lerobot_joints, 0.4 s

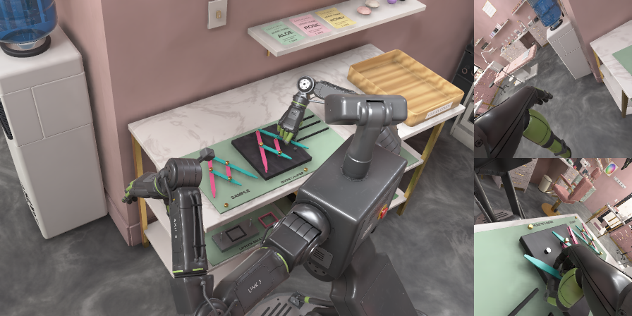R joints 38 65 -40 80 108 -89 -93, 406 -389 25, 0 0 -100, -14 99 0, 11, tips 17 28 106, 18 66 108, 6 43 74, -10 40 66, -21 39 60. L joints 6 95 38 121 97 -94 34, 344 373 357, 0 0 -100, -100 0 0, 96, tips 15 12 123, 21 -106 124, 4 -106 125, -13 -107 122, -28 -104 102. Torso joints 364. Base. Camera -252 913 1289, 41 -60 -69, -78 -62 7
{"right_j1.pos": 38.3, "right_j2.pos": 65.3, "right_j3.pos": -39.8, "right_j4.pos": 79.9, "right_j5.pos": 108.0, "right_j6.pos": -89.2, "right_j7.pos": -93.1, "right_grip.pos": 12, "right_thumb_x.pos": 17.4, "right_thumb_y.pos": 28.4, "right_thumb_z.pos": 106.3, "right_index_x.pos": 17.6, "right_index_y.pos": 66.2, "right_index_z.pos": 107.7, "right_middle_x.pos": 6.5, "right_middle_y.pos": 43.4, "right_middle_z.pos": 74.5, "right_ring_x.pos": -9.9, "right_ring_y.pos": 40.2, "right_ring_z.pos": 66.0, "right_little_x.pos": -21.2, "right_little_y.pos": 39.1, "right_little_z.pos": 59.7, "left_j1.pos": 6.1, "left_j2.pos": 94.6, "left_j3.pos": 38.3, "left_j4.pos": 121.1, "left_j5.pos": 97.2, "left_j6.pos": -94.2, "left_j7.pos": 34.0, "left_grip.pos": 100, "left_thumb_x.pos": 15.0, "left_thumb_y.pos": 12.0, "left_thumb_z.pos": 123.1, "left_index_x.pos": 21.1, "left_index_y.pos": -105.6, "left_index_z.pos": 124.2, "left_middle_x.pos": 4.0, "left_middle_y.pos": -106.2, "left_middle_z.pos": 125.3, "left_ring_x.pos": -12.6, "left_ring_y.pos": -106.9, "left_ring_z.pos": 121.5, "left_little_x.pos": -28.2, "left_little_y.pos": -104.4, "left_little_z.pos": 102.2, "t1.pos": 363.7, "forward.pos": 0.0, "left.pos": 0.0, "turn_left.pos": 0.0}

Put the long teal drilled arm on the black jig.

{"right_j1.pos": 38.7, "right_j2.pos": 65.2, "right_j3.pos": -39.6, "right_j4.pos": 77.8, "right_j5.pos": 107.8, "right_j6.pos": -90.4, "right_j7.pos": -94.7, "right_grip.pos": 12, "right_thumb_x.pos": 17.4, "right_thumb_y.pos": 28.0, "right_thumb_z.pos": 107.1, "right_index_x.pos": 17.7, "right_index_y.pos": 65.3, "right_index_z.pos": 107.7, "right_middle_x.pos": 6.5, "right_middle_y.pos": 43.5, "right_middle_z.pos": 74.8, "right_ring_x.pos": -9.9, "right_ring_y.pos": 40.3, "right_ring_z.pos": 65.7, "right_little_x.pos": -20.9, "right_little_y.pos": 39.1, "right_little_z.pos": 59.7, "left_j1.pos": 6.1, "left_j2.pos": 94.6, "left_j3.pos": 38.3, "left_j4.pos": 121.1, "left_j5.pos": 97.2, "left_j6.pos": -94.2, "left_j7.pos": 34.0, "left_grip.pos": 100, "left_thumb_x.pos": 15.0, "left_thumb_y.pos": 12.0, "left_thumb_z.pos": 123.1, "left_index_x.pos": 21.1, "left_index_y.pos": -105.6, "left_index_z.pos": 124.2, "left_middle_x.pos": 4.0, "left_middle_y.pos": -106.2, "left_middle_z.pos": 125.3, "left_ring_x.pos": -12.6, "left_ring_y.pos": -106.9, "left_ring_z.pos": 121.5, "left_little_x.pos": -28.2, "left_little_y.pos": -104.4, "left_little_z.pos": 102.2, "t1.pos": 363.7, "forward.pos": 0.0, "left.pos": 0.1, "turn_left.pos": 0.0}
